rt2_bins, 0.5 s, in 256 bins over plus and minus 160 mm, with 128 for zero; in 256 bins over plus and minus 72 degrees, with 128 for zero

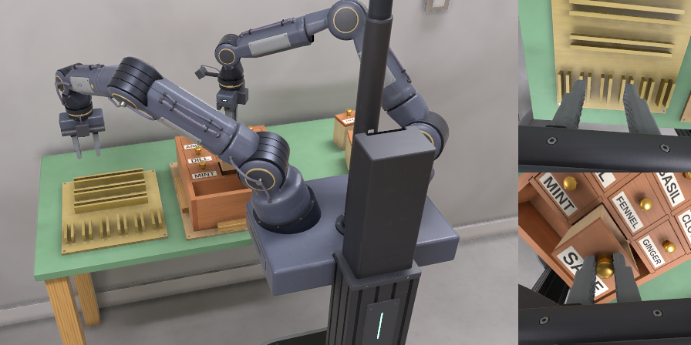R 374 211 251, 0 1 -100, 86 -51 -1, 18. L 407 606 205, 0 0 -100, -1 -100 0, 40. Base. Camera -1039 509 1147, 78 -21 -59, -26 -97 0

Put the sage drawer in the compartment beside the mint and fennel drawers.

0 129 128 115 127 128 128 255 128 128 128 128 128 128 163 128 128 128
